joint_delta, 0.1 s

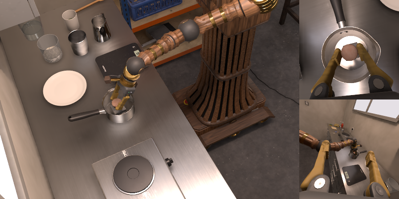R joints 157 57 28 144 108 -20 -3, 373 -73 374, 42 90 -7, 91 -42 7, 100. L joints 65 -19 -133 54 -39 70 -23, 720 246 65, 51 1 -86, 1 -100 0, 41. Torso joints 480. Camera 899 1202 1444, -18 -54 -82, -90 42 -7

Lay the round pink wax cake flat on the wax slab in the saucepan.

R500500500500500499499500 L495500526478487463497495
